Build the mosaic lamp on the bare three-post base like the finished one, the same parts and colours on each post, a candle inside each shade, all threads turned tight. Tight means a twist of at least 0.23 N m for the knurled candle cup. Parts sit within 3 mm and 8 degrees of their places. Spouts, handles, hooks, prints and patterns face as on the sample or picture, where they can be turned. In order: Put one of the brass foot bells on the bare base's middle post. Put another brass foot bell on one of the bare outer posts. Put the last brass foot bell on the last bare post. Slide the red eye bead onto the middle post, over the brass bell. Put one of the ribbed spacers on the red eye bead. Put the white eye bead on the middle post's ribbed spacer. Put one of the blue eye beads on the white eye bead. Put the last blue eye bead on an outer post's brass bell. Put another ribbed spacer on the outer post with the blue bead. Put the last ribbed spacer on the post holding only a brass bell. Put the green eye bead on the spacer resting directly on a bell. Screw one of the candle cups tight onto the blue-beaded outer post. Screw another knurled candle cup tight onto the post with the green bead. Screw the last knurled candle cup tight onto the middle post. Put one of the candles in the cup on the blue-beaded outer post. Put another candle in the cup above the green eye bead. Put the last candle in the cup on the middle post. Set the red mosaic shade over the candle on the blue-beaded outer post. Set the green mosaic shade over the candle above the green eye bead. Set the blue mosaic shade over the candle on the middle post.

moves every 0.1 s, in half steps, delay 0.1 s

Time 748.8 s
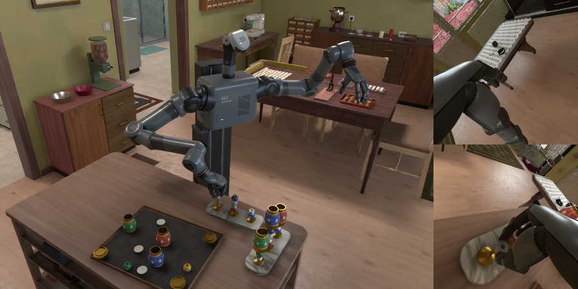C529 R506731549500600500600500505007t517531623i525564624m506545564r486543556e412681600 L666642632500600499452500588096t517513622i529394623m506393625r482393621e635662710

hold
R500500500
R499500502
hold
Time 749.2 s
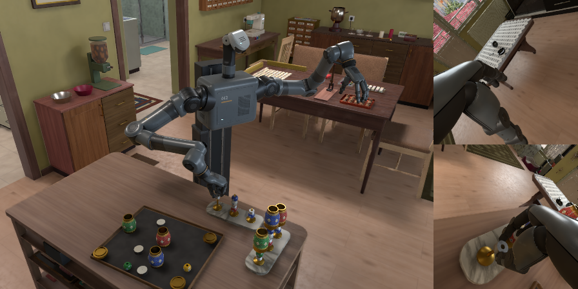C529 R506731549500600500600500505007t517531623i525564624m506545564r486543556e413681600 L666642632500600499452500588096t517513622i529394623m506393625r482393621e635662710

R499500502
hold
hold
R500494500
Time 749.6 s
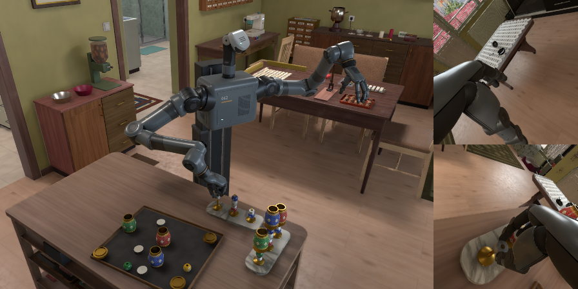C529 R506731549500600500600500505007t517531623i525564624m506545564r486543556e412681600 L666642632500600499452500588096t517513622i529394623m506393625r482393621e635662710

R500488500
R500478500
R500472500
R500474500
